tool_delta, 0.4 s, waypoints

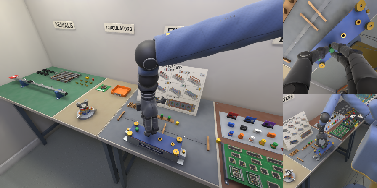R 30 474 393, 2 100 -9, 31 -10 -95, 2, tips 0 -12 177, 15 12 178, -15 13 178. Camera 578, 0 57 82, 100 0 0

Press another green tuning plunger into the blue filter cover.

R500499512500500500498t500506498i500496499m500496498
